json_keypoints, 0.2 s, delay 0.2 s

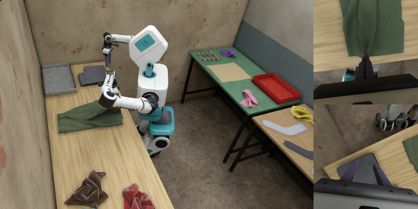R 437 -422 973, 0 0 -100, 17 99 0, 59. L 302 57 941, -12 -5 -99, 40 -92 0, 2. Base. Camera 102 1406 2134, -6 -75 -66, -99 -1 11
{"right": {"points": [436.6, -422.2, 1092.5, 429.9, -460.9, 972.5, 443.1, -383.0, 972.6]}, "left": {"points": [316.6, 63.1, 1060.3, 306.8, 46.9, 941.3, 297.8, 67.5, 941.3]}, "base": [0.0, 0.0, 0.000]}

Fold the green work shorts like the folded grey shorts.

{"right": {"points": [436.4, -422.6, 1092.3, 429.8, -461.2, 972.2, 443.0, -383.4, 972.4]}, "left": {"points": [327.4, 15.9, 1065.8, 320.4, 1.8, 946.5, 312.5, 20.2, 946.4]}}
